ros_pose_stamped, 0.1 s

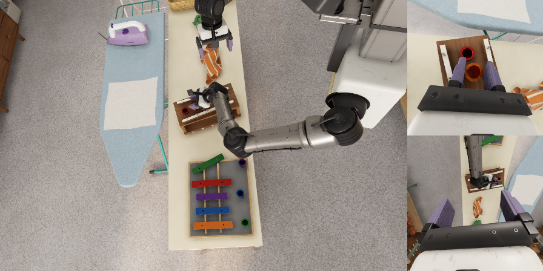R 515 69 600, -6 25 -97, 82 57 10, 94. L 684 106 176, 77 21 -60, 26 -97 -1, 37. Base. Camera 190 682 1483, 27 -30 -92, -93 -32 -17
right_pose: {position: {x: 0.5152, y: 0.0690, z: 0.6005}, orientation: {x: -0.454, y: -0.881, z: -0.100, w: 0.084}}
right_gripper: {position: 0.0940}
left_pose: {position: {x: 0.6835, y: 0.1056, z: 0.1764}, orientation: {x: -0.887, y: -0.116, z: -0.443, w: 0.062}}
left_gripper: {position: 0.0368}
base: {forward: 0.0000, left: 0.0000, turn_left: 0.000}

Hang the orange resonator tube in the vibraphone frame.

right_pose: {position: {x: 0.5151, y: 0.0690, z: 0.6003}, orientation: {x: -0.455, y: -0.881, z: -0.100, w: 0.084}}
left_pose: {position: {x: 0.6828, y: 0.1055, z: 0.1523}, orientation: {x: -0.887, y: -0.116, z: -0.443, w: 0.062}}
left_gripper: {position: 0.0257}
